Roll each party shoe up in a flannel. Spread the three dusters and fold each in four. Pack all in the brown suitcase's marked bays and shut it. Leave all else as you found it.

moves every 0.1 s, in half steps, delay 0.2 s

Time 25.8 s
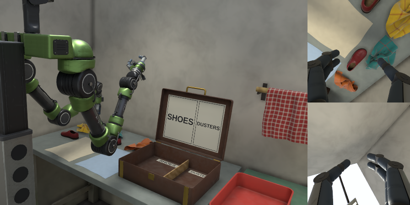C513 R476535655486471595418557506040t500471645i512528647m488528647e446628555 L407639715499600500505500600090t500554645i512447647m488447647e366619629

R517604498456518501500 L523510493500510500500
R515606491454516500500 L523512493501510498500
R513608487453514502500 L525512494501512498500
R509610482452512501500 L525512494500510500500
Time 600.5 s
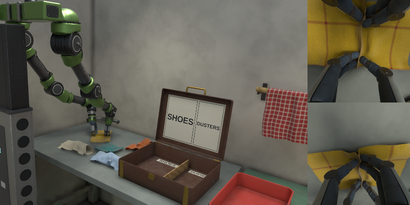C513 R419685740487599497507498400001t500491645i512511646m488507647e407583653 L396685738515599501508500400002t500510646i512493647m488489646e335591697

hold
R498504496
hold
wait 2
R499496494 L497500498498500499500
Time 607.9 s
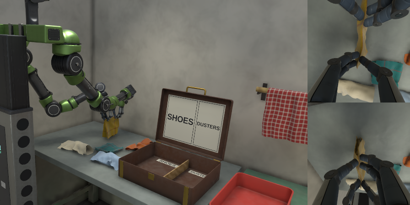C513 R436647739480598498580515442000t500491645i512510646m488507647e422603653 L422648720498598521581514443000t500509646i512494647m488489646e338621679

Re505540509 Le521540512
Re507540511 Le521538512
Re506538512 Le521538512
Re506534512 L497500498e521534512
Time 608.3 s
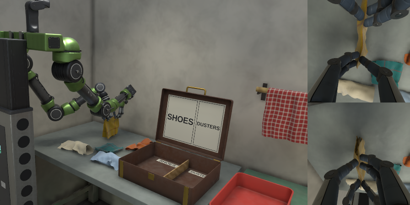C513 R436647739480598498580515442000t500491645i512510646m488507647e422611654 L422648720498598521581514443000t500509646i512494647m488489646e341628681

Re507528511 Le519528512
Re505522509 Le515522509
R500500497e504518508 Le514518508
Re505514506 L500500497
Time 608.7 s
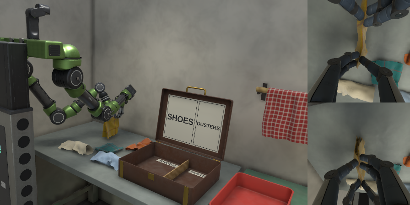C513 R436647739480598498580515442000t500491645i512510646m488507647e423618656 L422648720498598521580515442000t500509646i512494647m488489646e344635682

R498500499
hold
hold
hold
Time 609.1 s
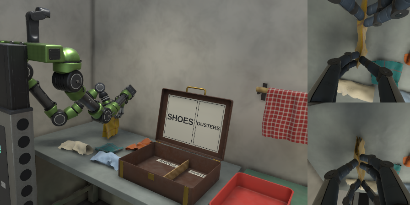C513 R436647739480598498580515442000t500491645i512510646m488507647e423621656 L422648720498598521581515442000t500509646i512494647m488489646e346638683

hold
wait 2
R505504496502500501500 L505504494500502503500
R512510491 L511508489502502504500
R518514486504500505500 L518512483504502505500
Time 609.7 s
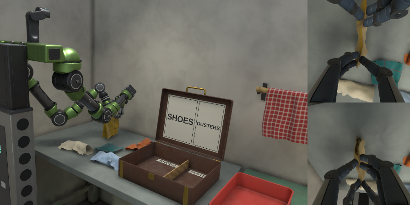C513 R436647739480598498580515442000t500491645i512510646m488507647e423621657 L422648720498598521581515442000t500509646i512494647m488489646e346638683

R523516483505500506500 L523516480504500505500
R526516480505500506500 L526518477504500505500
R528518476505500506500 L527520475504500505500
R530522475507500508500 L530522475504500505500
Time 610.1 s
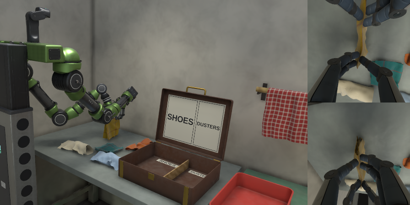C513 R439650737477597499580518443000t500491645i512510646m488507647e425622655 L425650718495597523580518442000t500509646i512494647m488489646e348637682

R531524476507500508500 L530524475504500505500
R532526474507500508500 L531528473505500504500
R534528476505500509500 L531530473505500504500
R532532474505500509500 L532532472504500505500
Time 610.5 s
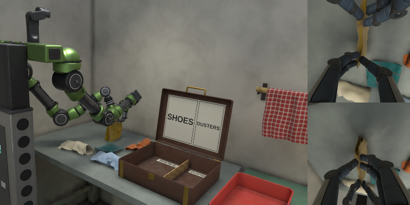C513 R444653733473596503579524443000t500491645i512510646m488507647e427624651 L430654714492597525579522443000t500509646i512494647m488489646e351636680

R532534474505500509500 L532534472504500505500
R534536473507500508500 L532536472504500505500
R535536474507500508500 L532538472505500504500
R534536473507500508500 L532538472505500504500
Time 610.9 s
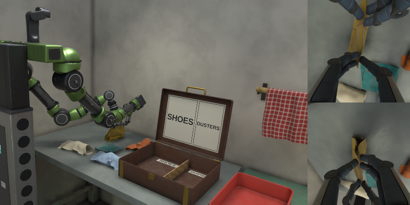C513 R450659729468594506577530444000t500491645i512510646m488507647e430625647 L436659710489596527578525443000t500509646i512494647m488489646e353634678

R532536474507500508500 L532538472504502505500
R531536476505500506500 L531538473504502505500
R531538476505500506500 L531538473
R530538478505500506500 L530540475503500502500
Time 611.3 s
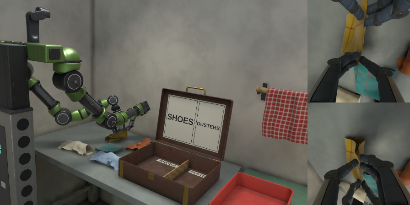C513 R456666724463592509576536446000t500491645i512510646m488507647e434626644 L442666706486594530577529444000t500509646i512494647m488489646e357633675

R530538478505500506500 L527538475503500502500
R526536480 L526538477502500504500
R526534480503500502500 L523536477502500504500
R525530481503500502500 L526532477
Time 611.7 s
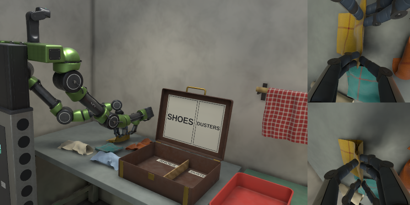C513 R462673721459590512574541447000t500491645i512510646m488507647e437624642 L448673702483593532576532444000t500509646i512494647m488489646e361630673

R525526481 L523528477
R525522481 L522524479
R522518482 L520520480
R519514485 L520518480
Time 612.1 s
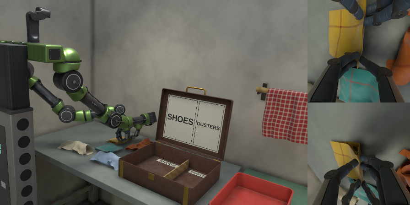C513 R467678717457589514573543448000t500491645i512510646m488507647e441622641 L452679698481593533576535445000t500509646i512494647m488489646e365627672

R518510486 L516514482
R512506491 L510508487
R504502495 L503504492
hold
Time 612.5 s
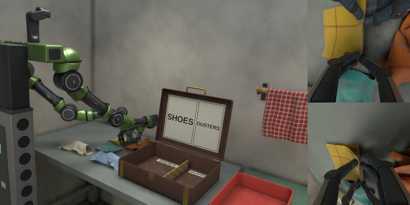C513 R471682714457589514573544448000t500491645i512510646m488507647e444620641 L456682695481593533576535445000t500509646i512494647m488489646e368624671

hold
hold
Rt500510495i500494497m500490495 Lt500488494i500509495m500507497
Rt500500498i500502499m500500497 Lt500499497i500499498m500499499
Rt500489500i500510501m500512499 Lt500511499i500487499m500491500
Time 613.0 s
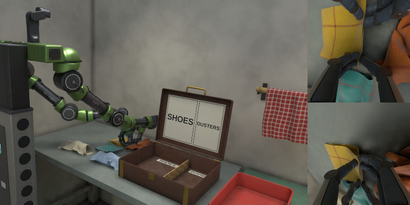C513 R471683714457589514573543448000t500491645i512510646m488507647e445619641 L457683695482593533576534445000t500509646i512494647m488489646e368623671

Rt500485501i500513501m500515499 Lt500515500i500484500m500488501
Rt500484501i500512501m500515500 Lt500516501i500484500m500488501
Rt500492501i500507501m500509501 Lt500509501i500491501m500494501
Rm500503500 Lt500503500
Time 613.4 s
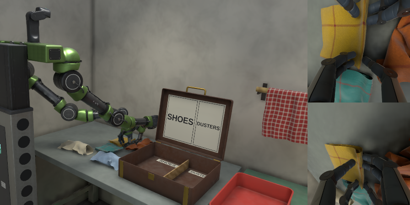C513 R472682714457589514573543448020t500481645i512519646m488517646e445619641 L457683694482593532576534445020t500519645i512483646m488481646e368623671

hold
hold
Ri500499500 Li500501500
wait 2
R500492497 L497494498
R505482496 L499486494
R509466495498502496500 L499474494500500497500
R513450493499502489500 L498462493498500493500
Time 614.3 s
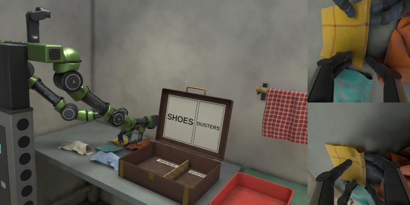C513 R471682714457589514573543448030t500476646i512523647m488523646e445619641 L457683694482593532576534445030t500524645i512477647m488477647e368623671

R513438490499504482500 L495454496495500486500
R510434487500506474500 L490450500495502481500
R511434483499506469500 L486450505494502478500
R514436478500506467500 L484450508494502478500
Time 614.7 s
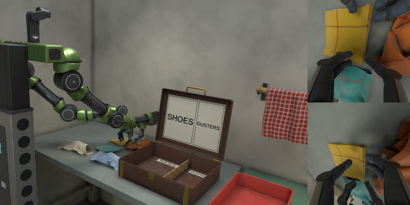C513 R474675713462591514575539446030t500476646i512523647m488523646e443622639 L457677693485594531577531444030t500524645i512477647m488477647e367625670

R521442473503506467500 L484450508496504476500
R526448467504506468500 L484452508497506478500
R529454462507504468500 L483452509502508478500
R533456460507504468500 L483452512505508481500
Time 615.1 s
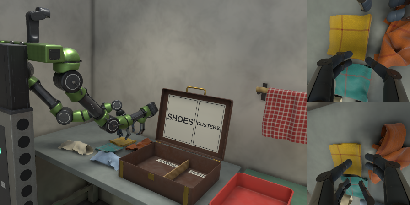C513 R478665710481597515579525444030t500476646i512523647m488523646e438629635 L456669694498596528579518442030t500524645i512477647m488477647e360631671

R533458460508502466500 L483452512506510482500
R532458462507504468500 L484454511508510483500
R528460464506502469500 L485456509508508483500
R523468470504504475500 L488464509505508486500
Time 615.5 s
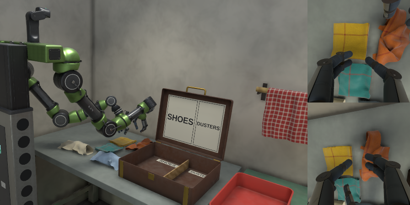C513 R484657703500598520581512442030t500476646i512523647m488523646e435633630 L453661696512595530578510438030t500524645i512477647m488477647e354635671

R516478479503502482500 L489474507503504490500
hold
R501494496501500496500 L496496502501500498500
hold
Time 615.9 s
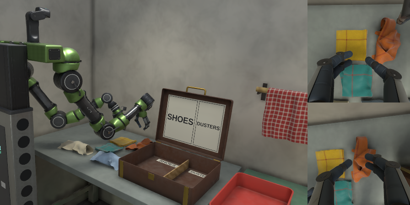C513 R489651698516596523581501441030t500476646i512523647m488523646e433636627 L452654698521592532576505435030t500524645i512477647m488477647e350638672

hold
hold
hold
hold
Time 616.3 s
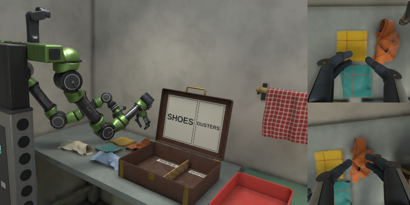C513 R490651697518596524581500441030t500476646i512523647m488523646e433636627 L452654698522592533576505435030t500524645i512477647m488477647e350638671

R495500504
hold
hold
hold
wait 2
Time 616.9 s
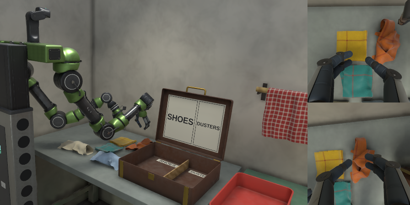C513 R489651698518596524581500441030t500476646i512523647m488523646e433636627 L452654698522592533576505435030t500524645i512477647m488477647e350638671

hold
R498500499e498490499 L498500499e497490500
Re495480496 Le493482499
Re492472494 Le488472499
Re489466491 L496500499e487466497
Re489462491 Le484462498
Re489460491 Le484458498
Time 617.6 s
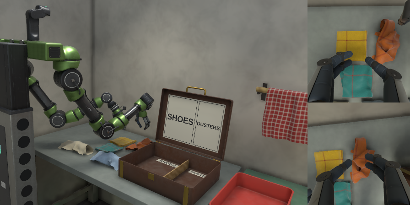C513 R489651698517596524581500441030t500476646i512523647m488523646e432634626 L452654698522592533576505435030t500524645i512477647m488477647e349635671

Re489460491 Le487458497
R497498500e491460493 L497498500e488460499
Re492464494 Le491464498
Re495470496 Le493470499
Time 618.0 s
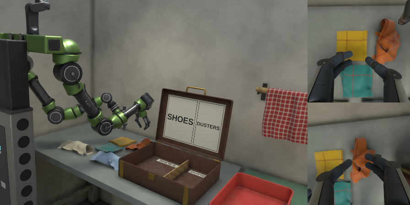C513 R489651698518596524581500441030t500476646i512523647m488523646e430627624 L452654698522592533576505435030t500524645i512477647m488477647e347629671

R496496499e497476498 L497498498e496476499
Re498484499 Le497484500
hold
hold
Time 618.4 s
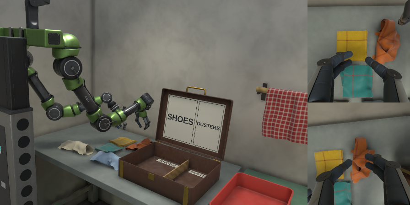C513 R489651698517596524581500441030t500476646i512523647m488523646e428622623 L452654698522592533576505435030t500524645i512477647m488477647e345623670

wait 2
R497498500 L496496502
R493498502 L493496502 B500498500
R491498505 L491498505 B500496500
R488498506 L488498506 B500494500
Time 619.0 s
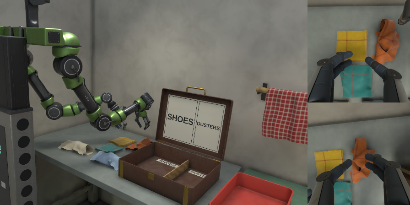C513 R489651698518596524581500441030t500476646i512523647m488523646e428621623 L452654698522592533576505435030t500524645i512477647m488477647e345622670

R487498507 L485498509 B500493500
R481498511 L481498511 B500491500
R479496514 L479498514 B500490500
R475496516 L475498516 B500489500
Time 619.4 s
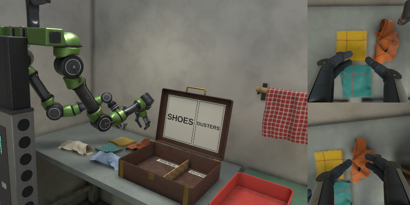C513 R490651698518596524581500441030t500476646i512523647m488523646e429621622 L452654698522592532576505435030t500524645i512477647m488477647e345623669

R474498518 L474498518 B500488500
R471498518 L473498519 B499487500
R470498520 L470500520 B499486500
R468498521 L468500521 B500485500
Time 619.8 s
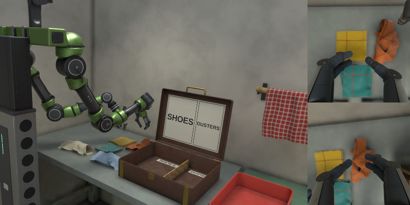C513 R490651698518596524581500441030t500476646i512523647m488523646e431622620 L452654698522592533576505435030t500524645i512477647m488477647e346624667

R466498522 L467498523 B500484500
R466498524 L468498526 B500484500
R466498524 L466498524 B500483500
R464498523 L463498525 B500483500
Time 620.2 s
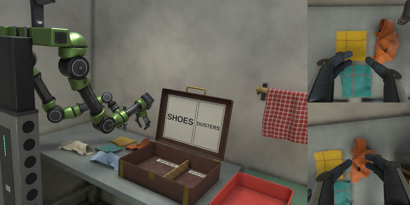C513 R490651697518596524581500441030t500476646i512523647m488523646e434622617 L452654698522592532576505435030t500524645i512477647m488477647e348625664

R464498523 L464498523 B499483500
R464498523 L464498523 B499483500
R463496525 L463498522 B500483500
R464498523 L464498523 B500484500
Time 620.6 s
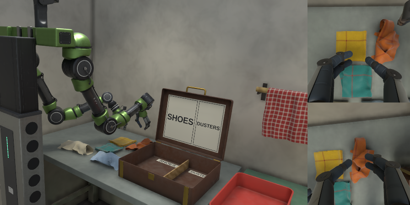C513 R490651697518596524581500441030t500476646i512523647m488523646e437623614 L452654698522592532576505435030t500524645i512477647m488477647e350627660

R467500523 L469500524 B500485500
R467498523 L468500521 B500486500
R470498520 L468498521 B500486500
R473498519 L471498518 B499487500
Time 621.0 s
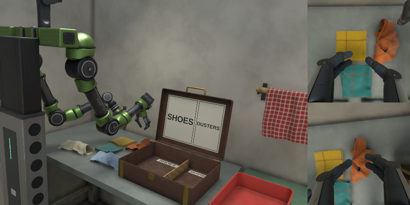C513 R490651698518596524581500441030t500476646i512523647m488523646e441623611 L452654698522592532576505435030t500524645i512477647m488477647e352628656

R475498516 L474498518 B499488500
R476498514 L476500514 B500490500
R479498514 L479498514 B500491500
R482498514 L483498512 B500492500
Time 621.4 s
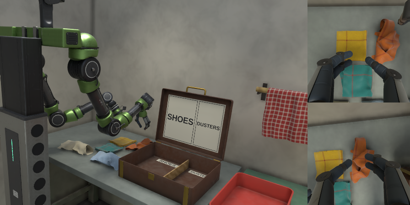C513 R490651697518596524581500441030t500476646i512523647m488523646e443623609 L452654698522592533576505435030t500524645i512477647m488477647e354629653

R484498511 L484498511 B500494500
R488498506 L488498506 B500496500
R490498503 B500497500
L493498502
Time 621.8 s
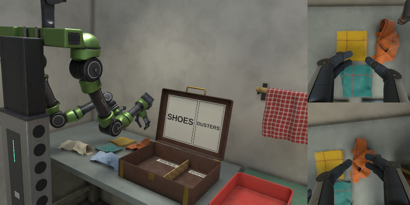C513 R489651698518596524581500441030t500476646i512523647m488523646e445623607 L452654698522592532576505435030t500524645i512477647m488477647e355629651

hold
hold
hold
hold
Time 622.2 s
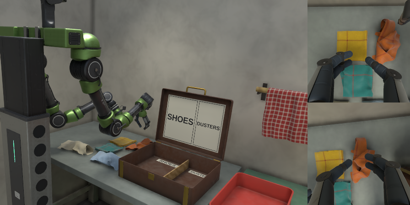C513 R489651698518596524581500441030t500476646i512523647m488523646e445623607 L451654698522592533576505435030t500524645i512477647m488477647e355629651

hold
R500502497497494498500
R502508494494488495500
R503516490489478489500
R505522486485472486500
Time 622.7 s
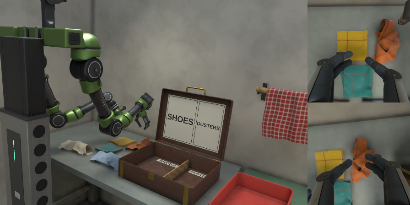C513 R489651698518596523581499442030t500476646i512523647m488523646e445623607 L451654698522592533576505435030t500524645i512477647m488477647e355629651

R507526485482468484500
R507526485482466484500
R507528485482466484500
R507528485482466484500
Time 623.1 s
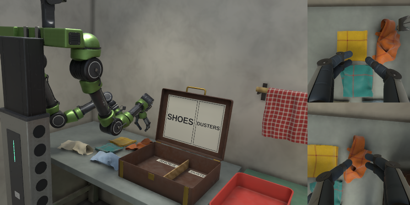C513 R490655696522596519589489455030t500476646i512523647m488523646e446622609 L451654698522592533576505435030t500524645i512477647m488477647e355629651

R507528485482466484500
R507528485484464485500
R507528485485462486500
R508530486487462490500
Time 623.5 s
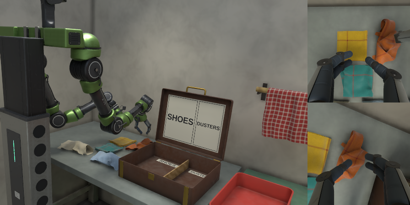C513 R492660693527595514594476476030t500476646i512523647m488523646e446621611 L451654698522592533576505435030t500524645i512477647m488477647e355629651

R508530486490462490500
R508530486492462491500
R508532486492460491500
R508532486491460493500
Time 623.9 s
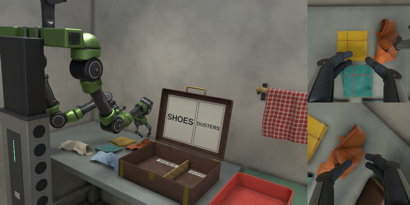C513 R494665691531594513595469500030t500476646i512523647m488523646e446621612 L451654698522592533576505435030t500524645i512477647m488477647e355629651

R510530487491460493500
R510530487492460494500
R507524491495466494500
R505520491496474495500
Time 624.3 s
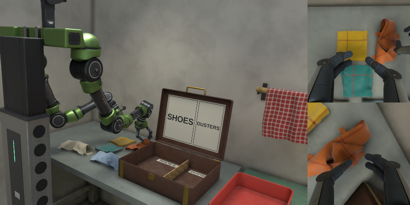C513 R496671689532593516591465524030t500476646i512523647m488523646e446621612 L451654698522592533576505435030t500524645i512477647m488477647e355629651

hold
R500504497498494499500
R498498499498498499500
R498498499
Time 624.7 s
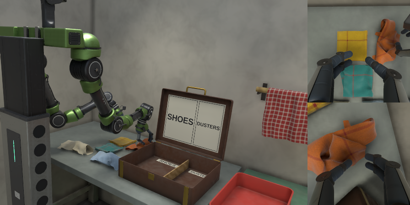C513 R497675688532593519584463540030t500476646i512523647m488523646e446621612 L451654698522592533576505435030t500524645i512477647m488477647e355629651

R498498499
Rt500501500i500499500
R500502500500498503500
R500506500498496506500
R502510501495494509500
